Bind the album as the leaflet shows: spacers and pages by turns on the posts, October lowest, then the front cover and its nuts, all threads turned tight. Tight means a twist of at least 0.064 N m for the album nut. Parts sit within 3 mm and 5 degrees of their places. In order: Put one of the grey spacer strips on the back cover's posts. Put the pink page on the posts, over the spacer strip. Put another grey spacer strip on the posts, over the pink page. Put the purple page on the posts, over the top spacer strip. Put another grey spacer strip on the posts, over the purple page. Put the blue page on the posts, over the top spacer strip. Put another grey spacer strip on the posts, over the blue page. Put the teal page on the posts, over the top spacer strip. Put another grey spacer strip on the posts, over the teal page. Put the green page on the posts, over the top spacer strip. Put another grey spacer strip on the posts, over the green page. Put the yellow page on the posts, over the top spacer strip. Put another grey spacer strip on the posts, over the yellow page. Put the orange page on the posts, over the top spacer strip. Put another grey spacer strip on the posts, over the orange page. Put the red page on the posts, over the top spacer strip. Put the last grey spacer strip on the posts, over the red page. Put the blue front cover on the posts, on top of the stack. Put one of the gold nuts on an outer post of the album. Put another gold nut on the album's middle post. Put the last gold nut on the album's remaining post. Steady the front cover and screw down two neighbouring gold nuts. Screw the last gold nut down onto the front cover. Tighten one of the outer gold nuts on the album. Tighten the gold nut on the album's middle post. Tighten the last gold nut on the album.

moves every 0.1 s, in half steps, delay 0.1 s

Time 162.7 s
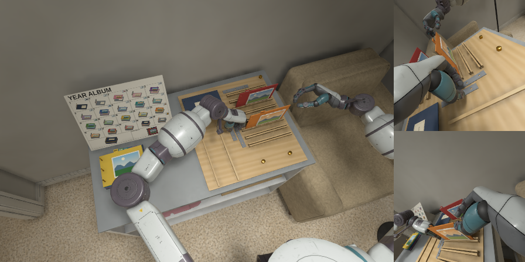C564 R617728398409531473471499596013t522541653i530575654m506575655e722720285 L543758379501600500405501470013t521459654i530426655m506425654e442706292

hold
hold
hold
hold
hold
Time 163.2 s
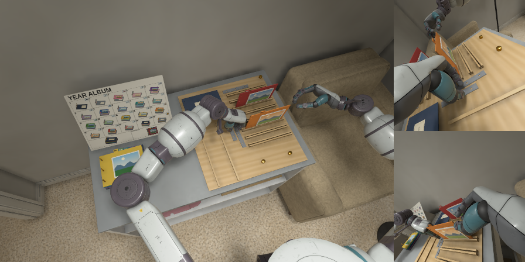C564 R617729398409531473471499596013t522541653i530575654m506575655e721721285 L543758379501600500405501470013t521459654i530426655m506425654e442706292

hold
R487504496 L497512495
R476508491500498500500 L495524490
R468512489 L494526492
R467510491e496500505 L497520497
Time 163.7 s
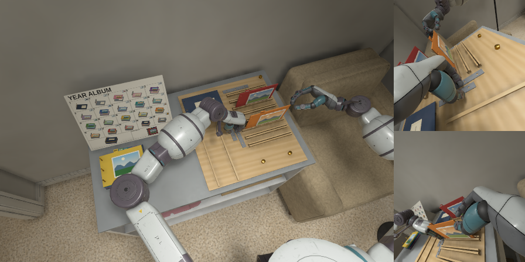C564 R613730397409531472470499595013t522541653i530575654m506575655e721721286 L542761378501600500405500470013t521459654i530426655m506425654e441708292

R470510489e499494502
R474510490 L500504500
R479508492
R485506496 L500502500
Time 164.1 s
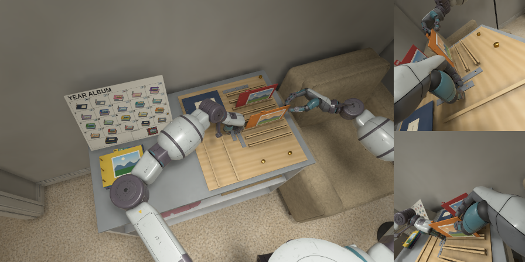C564 R607732395409531472470499595013t522541653i530575654m506575655e721721286 L542763378501600500405500470013t521459654i530426655m506425654e441709291

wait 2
R500500500 Lt500500499
hold
Rt500501500i500499500m500498500 Lt500497500i500503500m500501500
Rt500504500i500495500m500495500 Lt500496500i500506499m500505500
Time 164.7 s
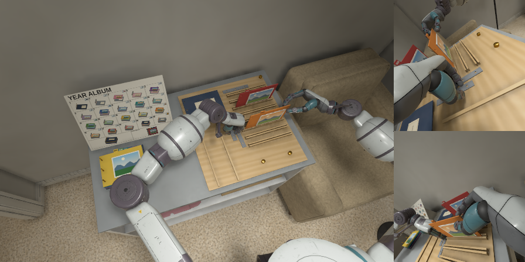C564 R606733395409531472470499595013t522541653i530574654m506575655e720722287 L542763378501600500405501470013t521459653i530426655m506425654e441709291

Rm500494500
Rt500504500i500495500m500494500 Lt500496500i500506500m500505500
Rt500504500i500495500m500494500 Lt500496500m500505500
Ri500495500 Lt500496500i500504500m499500500
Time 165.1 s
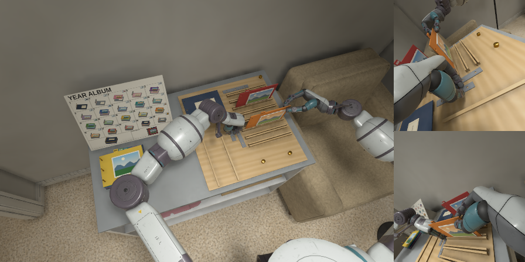C564 R606733395409531472470499595003t522545653i530569655m506568655e720722287 L542763378501600500405501470003t521455653i530432655m506430655e441709291

Rt500503499i500498499m500498499 Lt500495500m500499500
Rt501512496i500493497m501496497 Lt500499500m500501500
Rt502521491i500489494m501493495 Lt500496498i500504499m500504499
Rt502523491i499487494m501492495 Lt501492497i500506498m500505499
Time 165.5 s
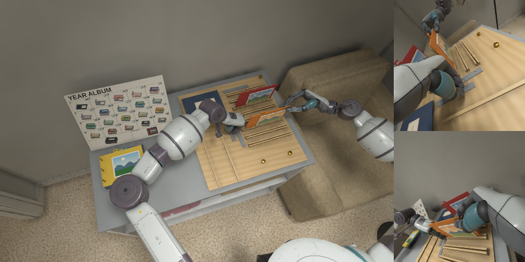C564 R606733395409531472470499595000t522547653i530566654m506567655e720722287 L542763378501600500405501470000t521452654i530435655m506431655e441709291

Ri499487494m500491495 Lt501488496i500508497m500506498
Rm500491496
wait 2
R500480500 L500484500
R500456500498500499500 L496464499e495478495
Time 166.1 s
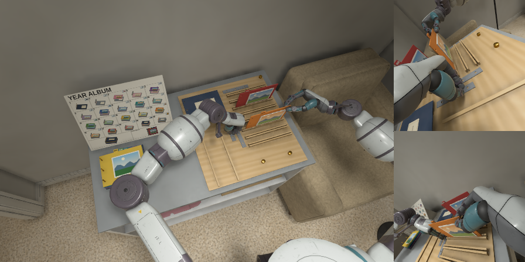C564 R606733395409531472470499595000t521548652i530566653m505567654e720722287 L542763378501600500405501470000t521453653i530437654m505432655e441709291

R496428499491500495500 L476450491e484472485
R488416497481500493500 L452452480e467478470
R455432491472502488500 L425462470e451488455
R421460486466504486500 L406476465e440496441
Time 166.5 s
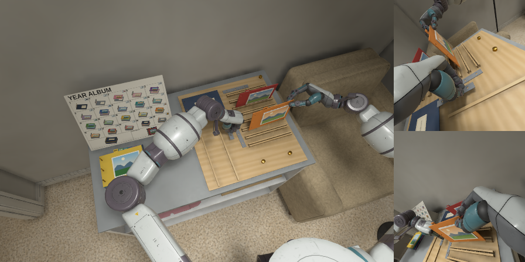C564 R605720394410531470470507595000t521548652i530566654m505566654e720716288 L537754376501600500405501470000t521453653i530437654m505431656e437705288

R397486481466504486500 L398486463e438502434
R391496479470502487500 L398488463e442502433
R391506475470502487500 L401490459e446502433
R393512476470504487500 L399490461e449502431
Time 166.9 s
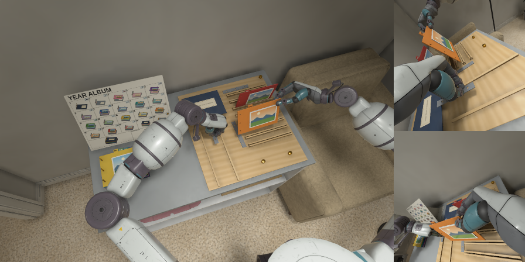C564 R586715390412532464474532591000t521548652i530566654m505566654e713709298 L517750368501600500405501470000t521453653i530437654m505431656e424704274

R393514476472504488500 L399490461e451504430
R392516477472502488500 L398490463e457502432
R391514479472502488500 L398490463e462500435
R390514477472502488500 L399490461e465500434
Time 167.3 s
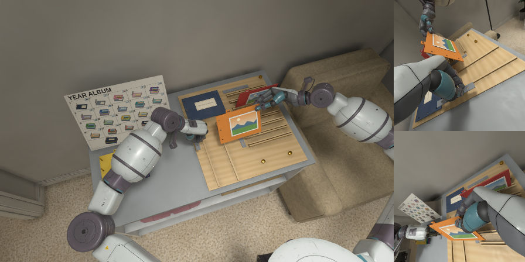C564 R563718385414532459480553583000t521548652i530566654m505566654e702703310 L496748359501600500405501470000t521453653i530437654m505431656e414705259

R393518476472502488500 L399492459e467502432
R392512477472504488500 L401488461e471500434
R393514476472504488500 L401490461e474500437
R391516475472502488500 L399490461e479500444
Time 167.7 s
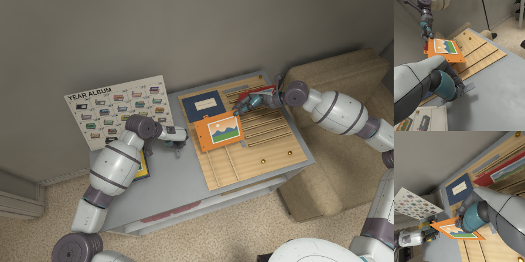C564 R540721380416530454487570570000t521548652i530566654m505566654e685697322 L474746350501600500405501470000t521453653i530437654m505431656e406705244

R390516477472502490500 L398490463e480500440
R392516477472504488500 L398490463e484500448
R393516476472504488500 L399490461e486500448
R393514476474504488500 L401488459498500499500e487498451
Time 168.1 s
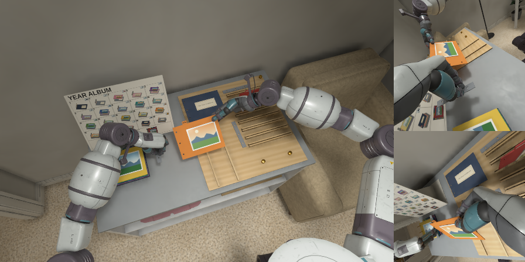C564 R517725375418527450495584554000t521548652i530566654m505566654e664693332 L453744342502600500405502470000t521453653i530437654m505431656e402705232

R393518476472502488500 L401490461e490498455
R392518477472502490500 L400490463e492500462
R392514477472504490500 L398488463e493498465
R395520476472504488500 L399492459e494500469
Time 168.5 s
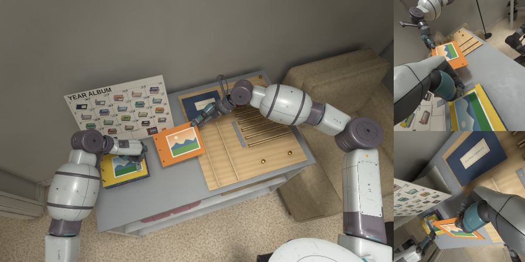C564 R494728370419523446504594535000t521548652i530566654m505566654e641692339 L431741334502600500405502470000t521453653i530437654m505431656e399705221

R396514477474504490500 L399492461e496498472
R400514478476502491500 L401494461e497498474
R418512483479502492500 L405496462e497496480
R437510486483502493500 L414502467
